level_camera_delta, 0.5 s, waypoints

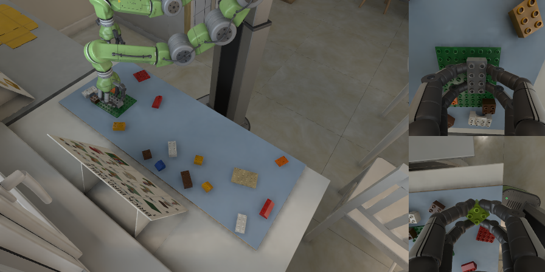R -387 816 1073, 0 100 -1, 64 0 77, 4, tips 19 -9 146, 18 11 145, -18 11 146, -18 -11 146. L -346 862 798, 1 100 0, -57 0 -82, 24, tips 18 19 146, 18 -21 146, -18 -21 146, -18 20 146. Base. Camera 919, 5 81 58, 100 -6 0

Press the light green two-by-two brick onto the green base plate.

R500500500500500500496t498519490i501471484m502471483r502531482 L500516502500499500485t501470485i501545471m501544473r501459477 B500500500
